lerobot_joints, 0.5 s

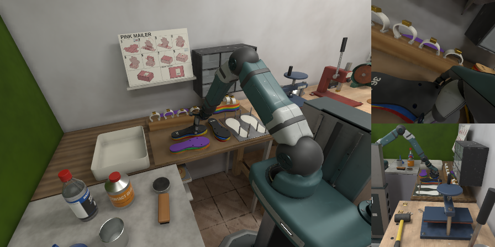R joints 84 46 100 -4 28, 157 -613 945, 28 -2 -96, -27 -96 -5, 59, tips 15 -4 125, 16 96 126, 6 44 74. Torso joints 731. Base. Camera 458 266 1581, -22 -81 -54, -95 30 -6
{"j1.pos": 83.7, "j2.pos": 46.3, "j3.pos": 100.3, "j4.pos": -3.7, "j5.pos": 27.6, "grip.pos": 62, "thumb_x.pos": 15.4, "thumb_y.pos": -4.2, "thumb_z.pos": 124.7, "index_x.pos": 15.6, "index_y.pos": 96.2, "index_z.pos": 125.9, "middle_x.pos": 6.2, "middle_y.pos": 43.7, "middle_z.pos": 73.5, "t1.pos": 731.3, "forward.pos": 0.0, "left.pos": 0.0, "turn_left.pos": 0.0}

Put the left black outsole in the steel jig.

{"j1.pos": 83.7, "j2.pos": 46.0, "j3.pos": 100.4, "j4.pos": -3.6, "j5.pos": 27.6, "grip.pos": 43, "thumb_x.pos": 15.4, "thumb_y.pos": 11.2, "thumb_z.pos": 125.8, "index_x.pos": 15.5, "index_y.pos": 82.3, "index_z.pos": 126.8, "middle_x.pos": 6.2, "middle_y.pos": 43.7, "middle_z.pos": 67.6, "t1.pos": 731.3, "forward.pos": 0.0, "left.pos": 0.0, "turn_left.pos": 0.0}
